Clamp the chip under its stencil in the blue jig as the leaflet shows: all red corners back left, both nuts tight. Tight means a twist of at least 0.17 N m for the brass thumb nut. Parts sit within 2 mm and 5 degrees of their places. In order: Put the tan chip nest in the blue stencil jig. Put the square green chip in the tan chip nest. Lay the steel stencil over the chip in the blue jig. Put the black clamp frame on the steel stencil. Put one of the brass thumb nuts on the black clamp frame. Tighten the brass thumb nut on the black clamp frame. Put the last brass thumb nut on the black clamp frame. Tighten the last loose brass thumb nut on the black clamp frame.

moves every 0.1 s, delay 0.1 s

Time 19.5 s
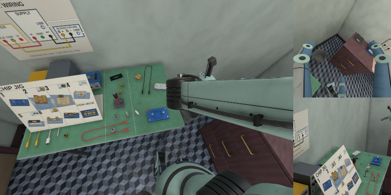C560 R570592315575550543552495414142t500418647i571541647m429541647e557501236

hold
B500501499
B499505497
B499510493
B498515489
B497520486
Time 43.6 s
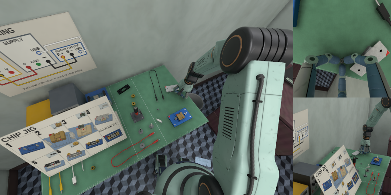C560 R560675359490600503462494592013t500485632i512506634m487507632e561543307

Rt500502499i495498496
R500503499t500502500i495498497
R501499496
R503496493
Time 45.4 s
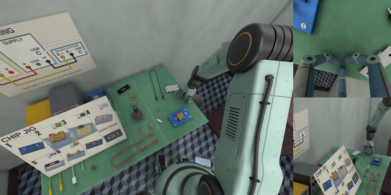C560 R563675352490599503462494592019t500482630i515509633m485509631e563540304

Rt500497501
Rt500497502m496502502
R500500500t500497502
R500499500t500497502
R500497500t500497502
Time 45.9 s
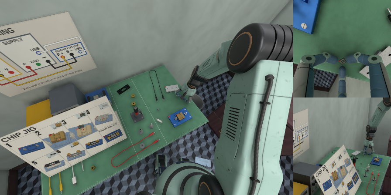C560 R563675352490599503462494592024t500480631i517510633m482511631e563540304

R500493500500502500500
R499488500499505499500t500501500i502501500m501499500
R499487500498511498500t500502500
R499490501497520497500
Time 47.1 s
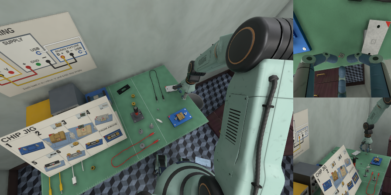C560 R563667353500600500523500597026t500479632i519511633m482510632e559536301

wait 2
R500506500500495500500
R500513500500491500500
R500514500500493500500
R500512500500496500500
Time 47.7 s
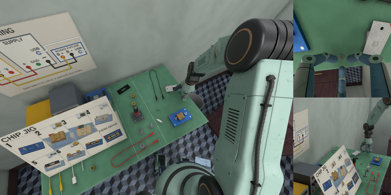C560 R563670353500600500517500599026t500479632i519511633m482510632e559538303

R500510500500498500500
R500509500
R500506500
hold
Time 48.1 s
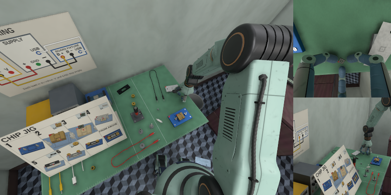C560 R563675353500600500513500599026t500479632i519510632m482510632e559541305

Ri500500501m500500501
Rt500499501
Rt500504501i496498501m504498501
hold
Rt500504500i496498500
Rt500504500i496498500m504498500
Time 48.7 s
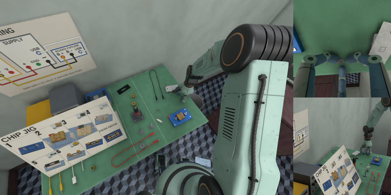C560 R563675353500600500513500599020t500482632i516509632m484509632e559541305

Ri496498500m504498500
Rt500503500i496498500m504498500
Rt500501501i499499501m501499501
Rt500501499i498499498m502499498
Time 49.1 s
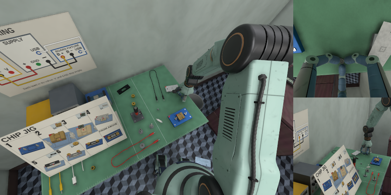C560 R563675353500600500513500599013t500486633i513507633m488507633e559541305

R500502500t500502498i496498497m504497497
R500499500
R500496500
R500493500
R500490500
R500487500
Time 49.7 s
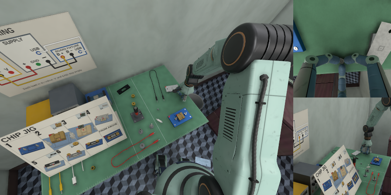C560 R563673353500600500513500599013t500485632i513507632m488507632e559540304

R500485500
R500490500
hold
R500500500
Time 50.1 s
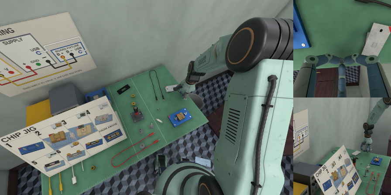C560 R563668353500600500513500599013t500485632i513507632m488507632e559536302

hold
R500498499
R499491497500505500500
R498482494500512500500
R497475489500521500500
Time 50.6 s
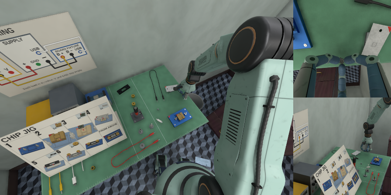C560 R562666352500600500516500599013t500485632i513507632m488507632e559535300

R496474485499528500500
R495480482499532500500
R495488482500535500500
R495493481500536500500
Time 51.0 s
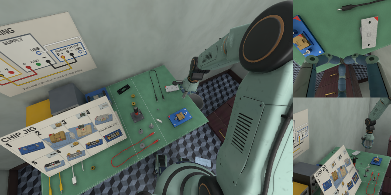C560 R561656346500600500553500585013t500485632i513507632m488507632e558526293

R495495481499535500500
R495497481499535500500
R496498481499535500500
R496499481499536500500
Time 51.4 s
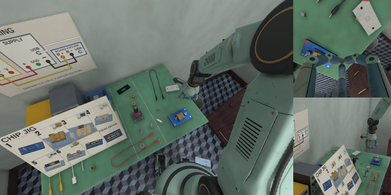C560 R559654338500600500589500546013t500485632i513507632m488507632e557521287

R495499481500536499500
R495501480500536499500
R495502480500535500500
R495503481500535500500
